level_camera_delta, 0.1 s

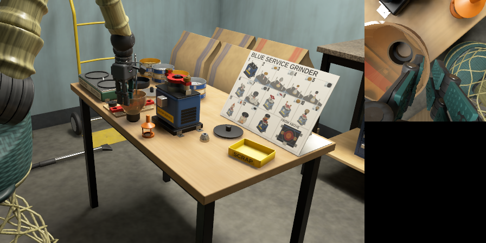R -209 501 1296, -1 100 0, -43 0 -90, 16. Base. Camera 611, 1 41 91, 100 -2 0

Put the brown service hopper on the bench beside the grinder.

R500500500500500500510
